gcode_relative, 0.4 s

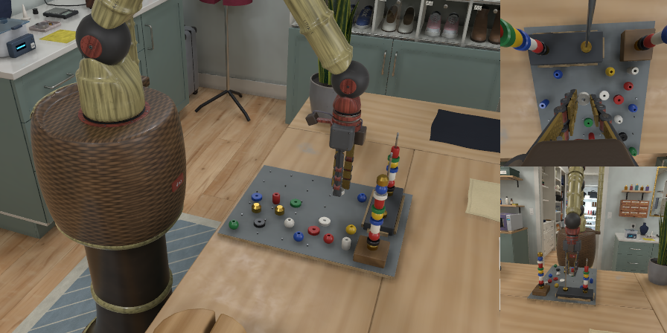R 621 55 95, 0 0 -100, -1 -100 0, 27. Base. Camera 800 -1042 833, -30 79 -53, 94 35 0

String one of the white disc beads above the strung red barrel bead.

G91 G1 X47.4 Y37.1 Z98.9 A0.0 B0.0 C0.0 S17.5
